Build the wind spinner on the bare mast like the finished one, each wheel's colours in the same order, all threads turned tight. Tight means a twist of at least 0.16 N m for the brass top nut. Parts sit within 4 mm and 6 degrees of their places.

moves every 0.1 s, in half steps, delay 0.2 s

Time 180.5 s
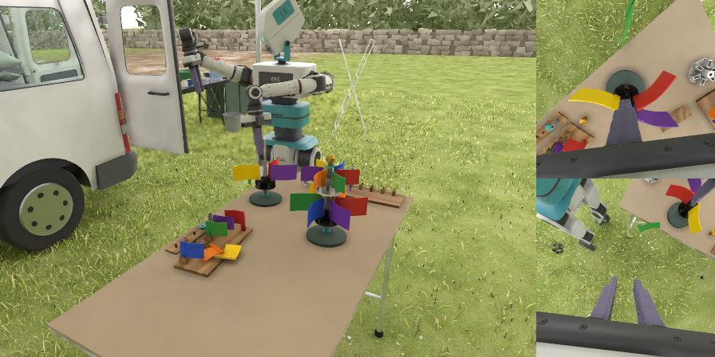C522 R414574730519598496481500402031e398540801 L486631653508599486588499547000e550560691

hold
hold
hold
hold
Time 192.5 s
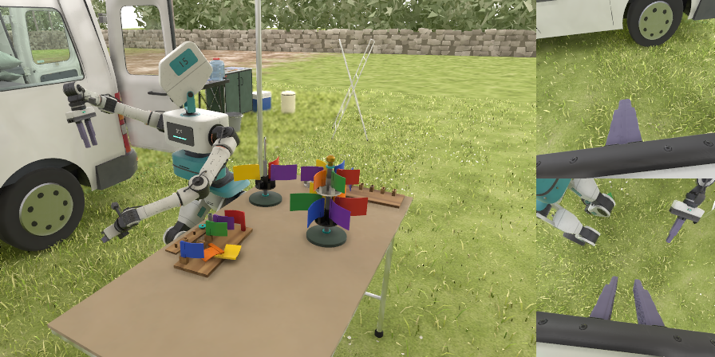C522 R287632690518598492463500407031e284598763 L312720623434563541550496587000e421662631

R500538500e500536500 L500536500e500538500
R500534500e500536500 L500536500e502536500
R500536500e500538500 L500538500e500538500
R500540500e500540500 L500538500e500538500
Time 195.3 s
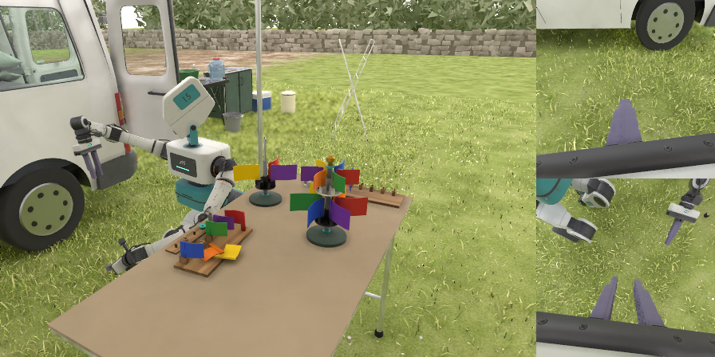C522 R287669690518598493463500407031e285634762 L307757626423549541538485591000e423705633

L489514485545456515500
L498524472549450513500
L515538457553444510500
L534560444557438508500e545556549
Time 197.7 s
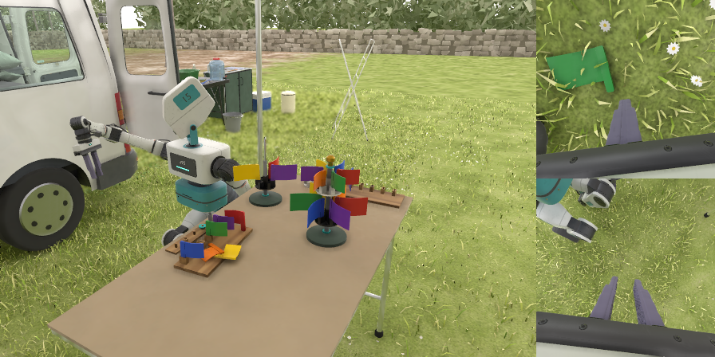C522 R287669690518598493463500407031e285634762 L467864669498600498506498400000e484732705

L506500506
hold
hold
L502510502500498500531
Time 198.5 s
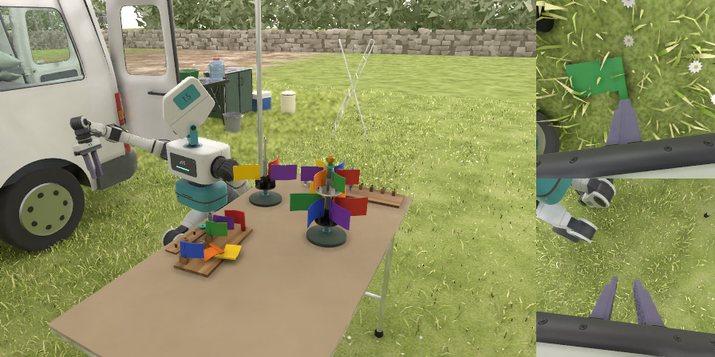C522 R287669690518598493463500407031e285635762 L471868673500600500509500400002e483733704

L502520502
L500512500
hold
hold
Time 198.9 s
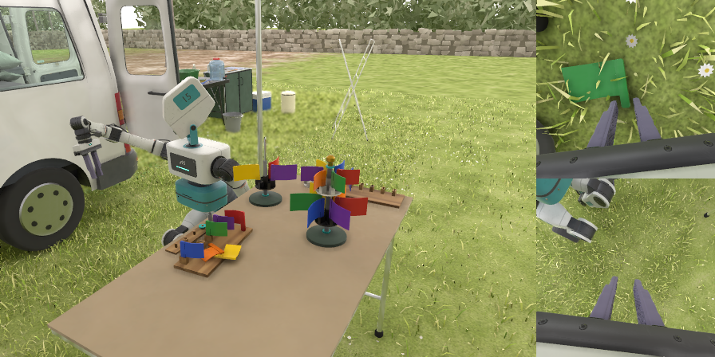C522 R287669690518598493463500407031e285635762 L472872674500600500509500400031e480734701

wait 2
L500504500
L500506500
L500506500
L500506502
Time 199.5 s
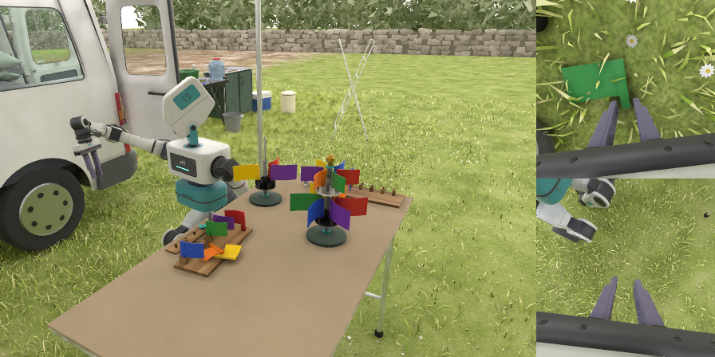C522 R287669690518598493463500407031e285635762 L472872673500600500509500400031e479735700

L500508500
L500508500
L500506498
L500504500
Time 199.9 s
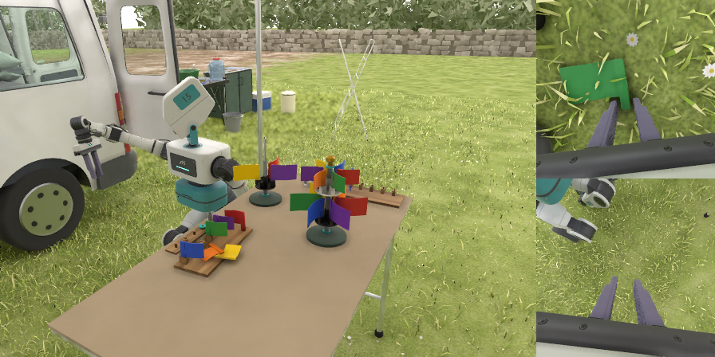C522 R287669690518598493463500407031e285635762 L472873674500600500509500400031e478735699

L500502500
hold
hold
hold
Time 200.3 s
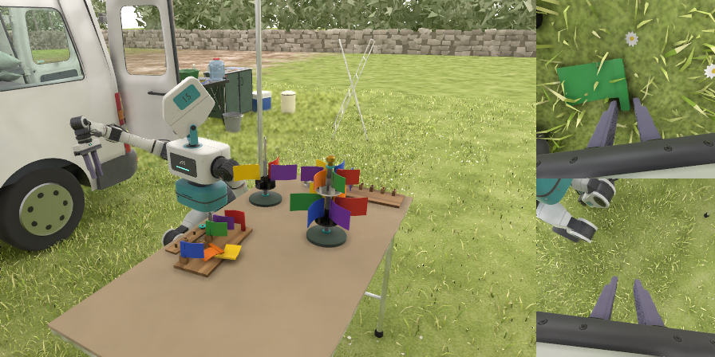C522 R287669690518598493463500407031e285635762 L472874673500600500509500400031e477736698

L500500500500500498469
hold
hold
hold
hold
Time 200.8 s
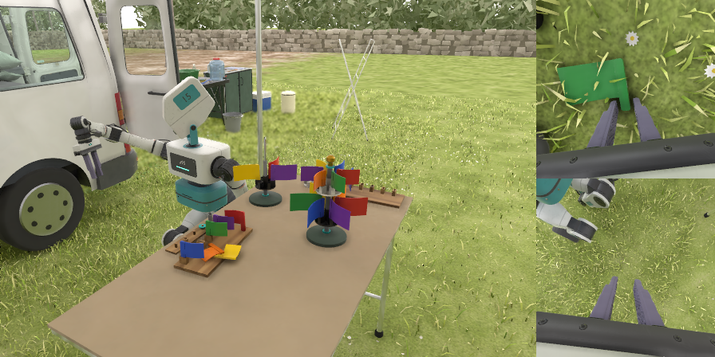C522 R287669690518598493463500407031e285635762 L472874673501600500509500400018e477736698

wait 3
L498484500
L498468498
L493462490
L487460483
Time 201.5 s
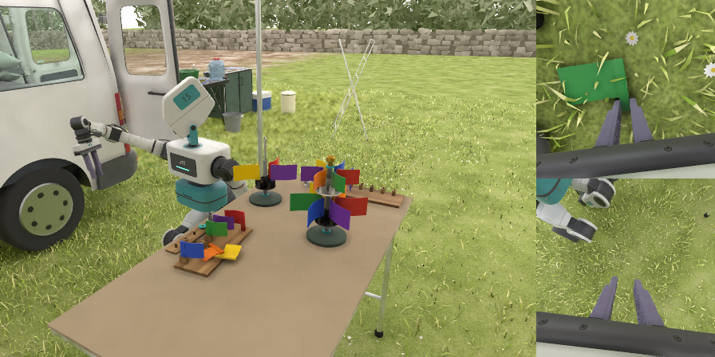C522 R287669690518598493463500407031e285635762 L472872673501600500509500400017e480734702

L487464481
L487470483
L491484491
L498496496
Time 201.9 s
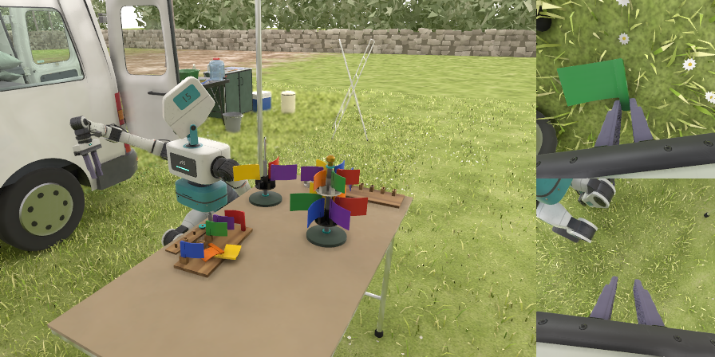C522 R287669690518598493463500407031e285635762 L469864670501600500509500400017e485731705

hold
L500500500
hold
L498500496
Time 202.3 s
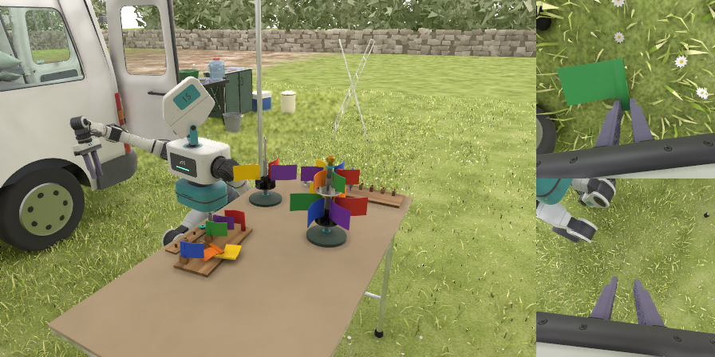C522 R287669690518598493463500407031e285635762 L469862669501600500509500400017e485731705

L491500489500502500500
L482502475498506498500
L473502460496508494500
L466500446494510494500
L457500433491512493500
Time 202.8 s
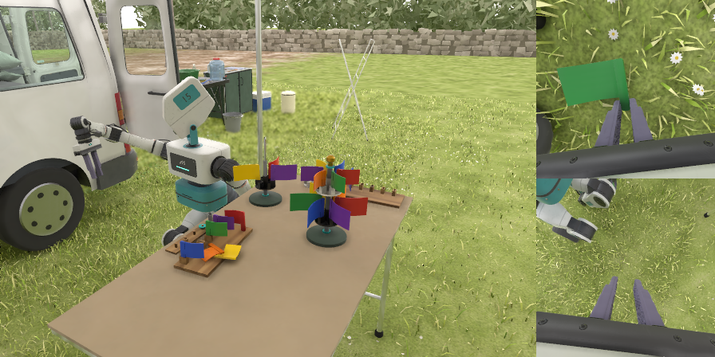C522 R287669690518598493463500407031e285635762 L467863666501600499507499400017e484732704

L446496419489516491500e452522467
L433490406487520489500e441522464
L423484395485524489500e435522458
L412476382481528489500e427518455
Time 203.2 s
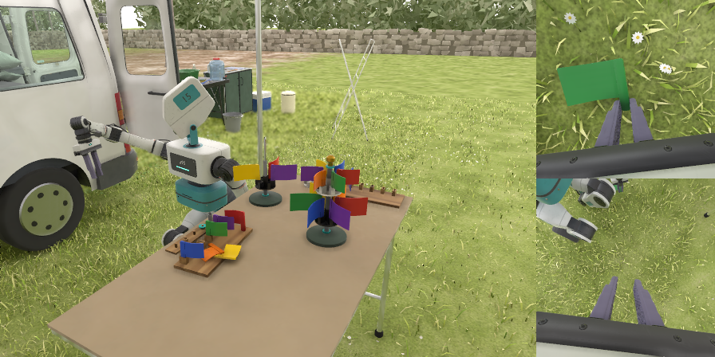C522 R287669690518598493463500407031e284634762 L455862649507599491495491401017e473738695

L397464369477534488500e420514451
L376446354469542486500e414506448
L346420336461552487500e412498444
L309380311447568490500e419490435
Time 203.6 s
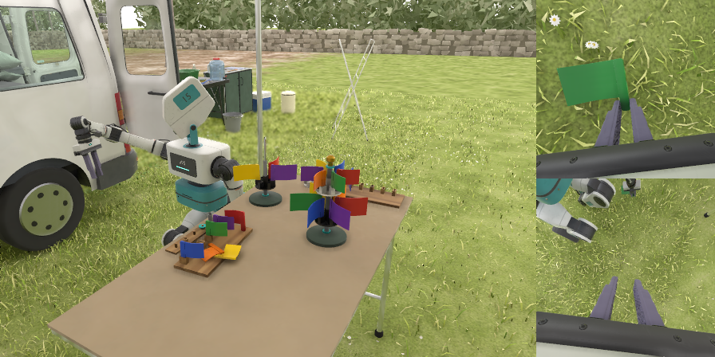C522 R287669690518598493463500407031e285635762 L434855621512596473470478407017e455741684

L284346308438578496500e445482428
L289334342440578506500e479476425
L314340382449572514500e503472424
L336350415457566517500e513466421
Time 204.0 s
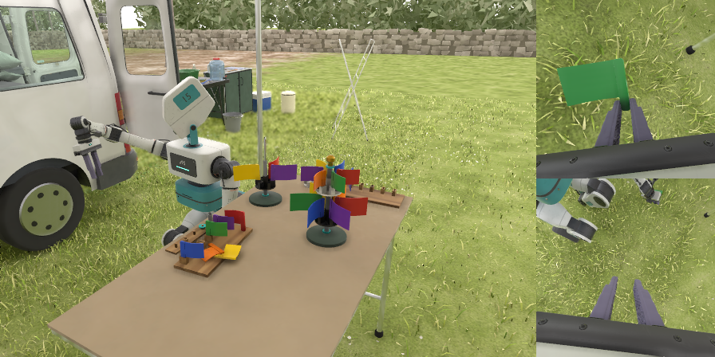C522 R287669690518598493463500407031e284634762 L390827581492576435429450450017e442737668

L349354438463562521500e512460417
L358352454468558524500e504452418
L372356469472554524500e491450430
L392374481479546521500e479462453
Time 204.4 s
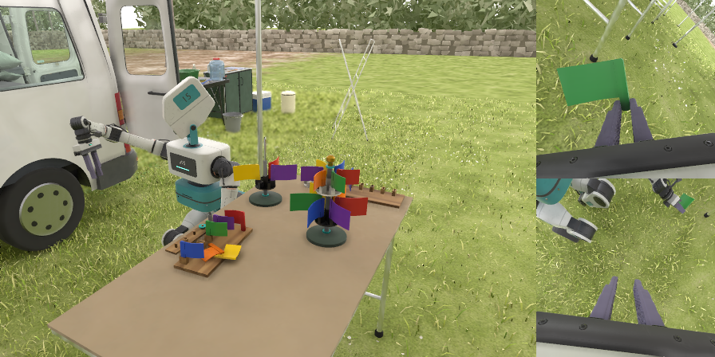C522 R287669690518598493463500407031e284635762 L354793563450549429426433507017e443728650

L415396492485536519500e470478478
L432412497489528517500e465488492
L444422500491524515500e464490496
L452434501493520513500e466488496
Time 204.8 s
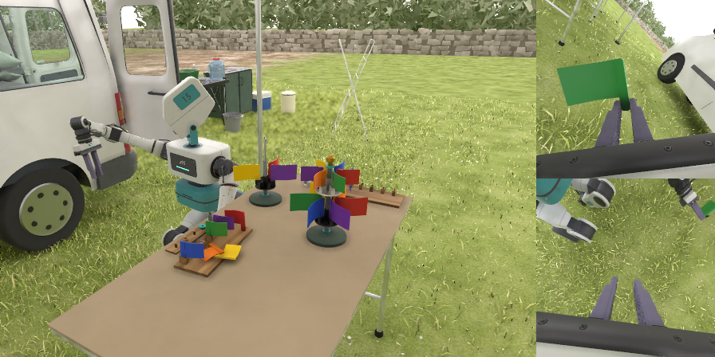C522 R287669690518598493463500407031e284635762 L333769559425530442442427537017e438722643

L460440501495516510500e468486494
L466450502495514510500e474486494
L476460502497512508500e480486493
L484474501498508504500
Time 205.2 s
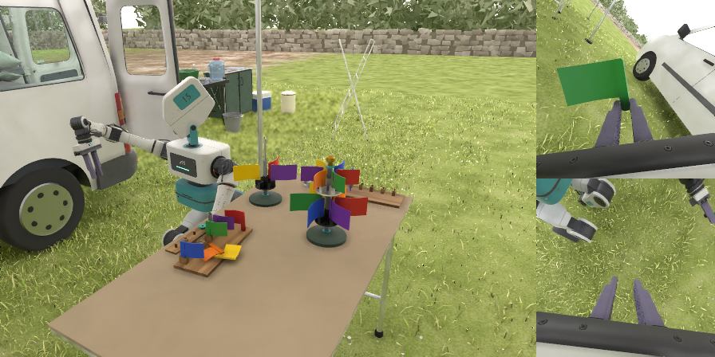C522 R287669690518598493463500407031e285635762 L321752559413519454458424550017e429718642

L492486501498504502500
hold
L500498500
hold
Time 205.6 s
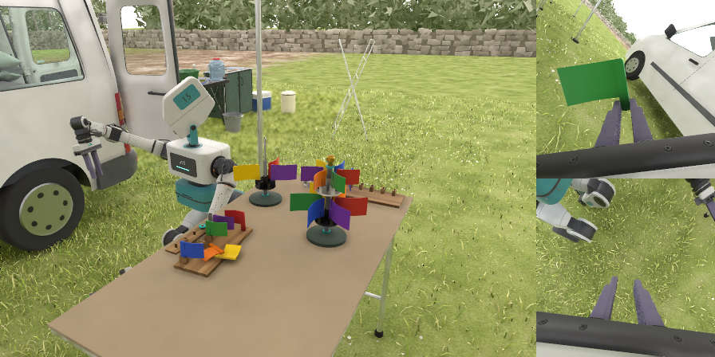C522 R287669690518598493463500407031e285635762 L318747559410515459463424553017e427717641

L500500500
hold
R500496500 L500496500
R500488500e500488500 L500490500e500490502
R500480500e500480500 L500482500e498480502
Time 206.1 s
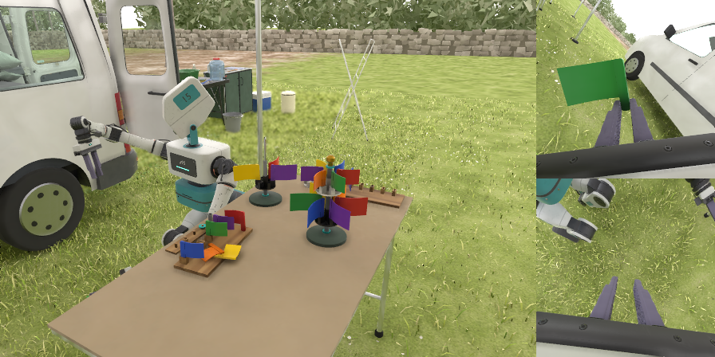C522 R287669690518598493463500407031e285635762 L318747559410515459463424553017e427717641

R500476500e498474502 L500474502e498472502
R500472500e500470502 L500470500e500468500
R500464500e500464500 L500464500e502464500
R500458500e500460498 L500458500e504462500
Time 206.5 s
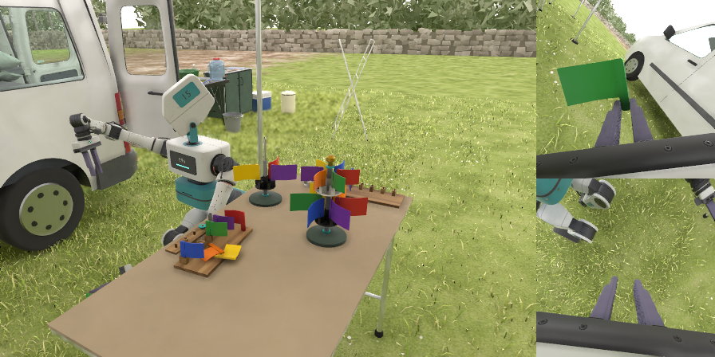C522 R287664690518598493463500407031e285629762 L318742559410515459463424553017e427711641

R500452500e502456498 L500452500e508460497
R500452500e502458498 L500452500e508460497
R500456500e500460498 L502456500e504460498
R500460500e500460500 L500460500e500460502
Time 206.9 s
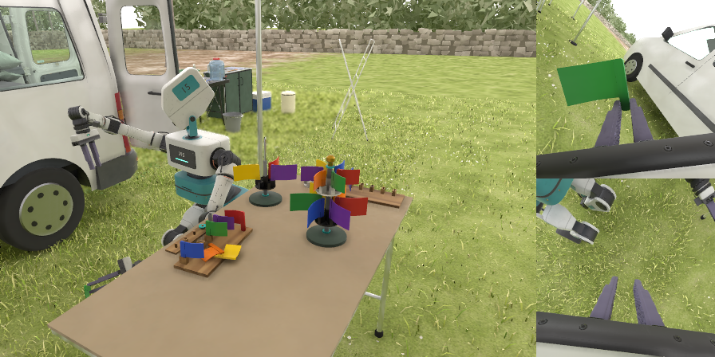C522 R287654690518598493463500407031e285619762 L318732559410515459463424553017e428702640

R500462500e500460502 L500462500e498462502
R500462500e500460500 L500462500e500462500
R500460500e500462500 L500460500e502462500
R500462500e500462500 L500462500e500462500
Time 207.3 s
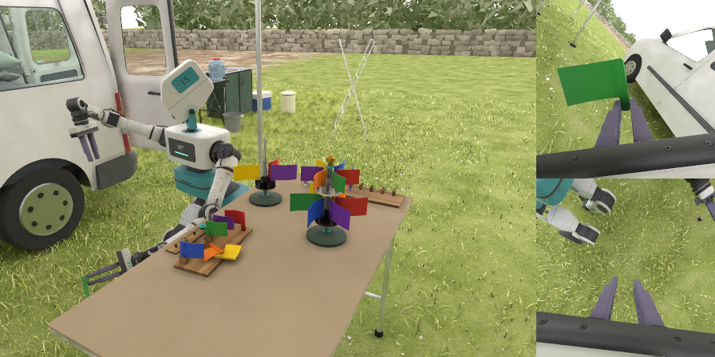C522 R287645690518598493463500407031e285610762 L318723559410515459463424553017e428693640

R500464500e498462502 L500464500e498462502
R500462500e500462500 L500460500e500460500
R500462500e500462500 L500460500e500460500
R500462500e500462500 L500462500e500462500
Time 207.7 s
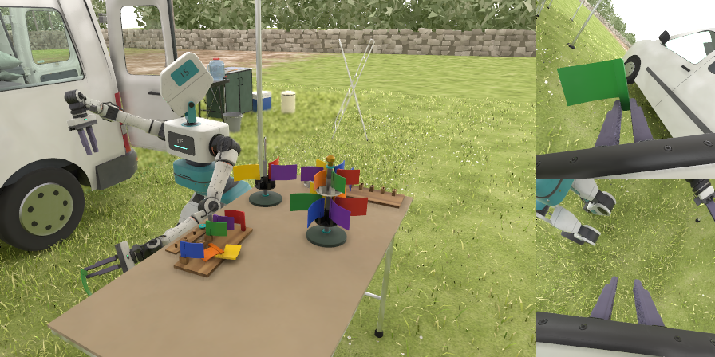C522 R287636690518598493463500407031e285602762 L318714559410515459463424553017e428685640

R500464500e500462500 L500464502e500462502
R500460500e500460500 L500458500e502460500
R500458500e500460500 L500458500e500460500
R500460500e500460500 L500460500e500460500
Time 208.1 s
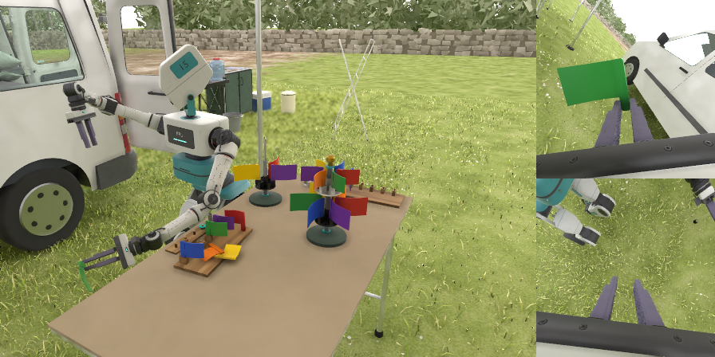C522 R287628690518598493463500407031e285593762 L318706559410515459463424553017e429676640

R500462500e500460502 L500462500e498460502
R500460500e500460500 L500460500e500460500
R500458500e500460500 L500460500e502460500
R500460500e500460500 L500460500e500462500
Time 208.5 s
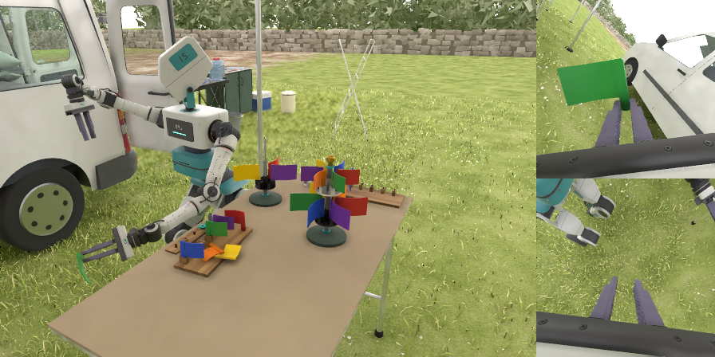C522 R287619690518598493463500407031e285584762 L318697559410515459463424553017e428667641

R500462500e500462502 L500462500e500462502
R500464500e500462500 L500462500e500462500
R500464500e500464500 L500464500e500462500
R500460500e500462500 L500460500e502462500
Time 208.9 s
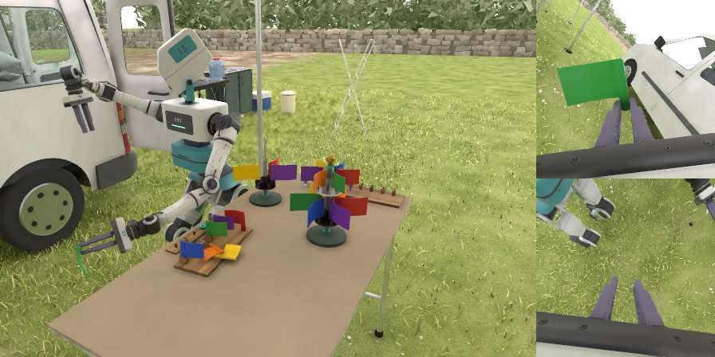C522 R287610690518598493463500407031e285575762 L318688559410515459463424553017e428658640

R500462500e500462500 L500460500e500462500
R500462500e500462500 L500460500e500462500
R500464500e500462502 L500464500e498462502
R500462500e500462502 L500464500e498462502
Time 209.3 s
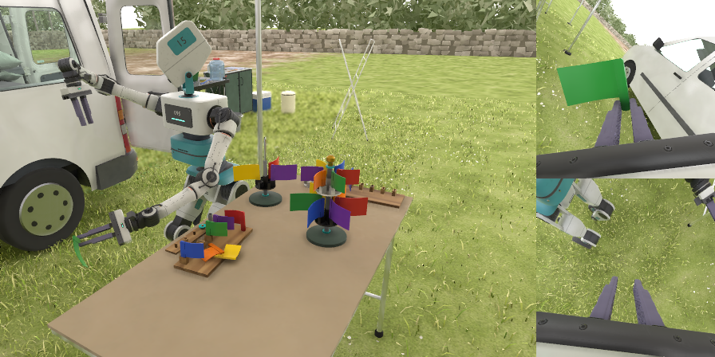C522 R287602690518598493463500407031e285569762 L318680559410515459463424553017e429652640

R500462500e500462500 L500462500e500462500
R500462500e500464500 L500462500e500462500
R500462500e500462500 L500460500e500462500
R500462500e500462500 L500462500e500460500
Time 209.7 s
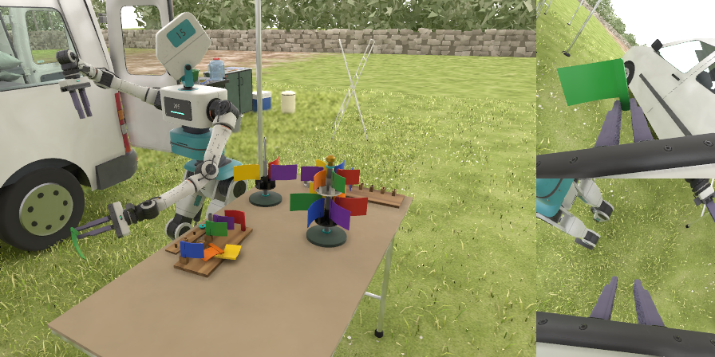C522 R287593690518598493463500407031e285558762 L318671559410515459463424553017e428641641

R500460500e500460500 L500462500e500460500
R500460500e500460500 L500460500e502460500
R500462500e500462502 L500460500e500462500
R500464500e500464502 L500462500e498462502
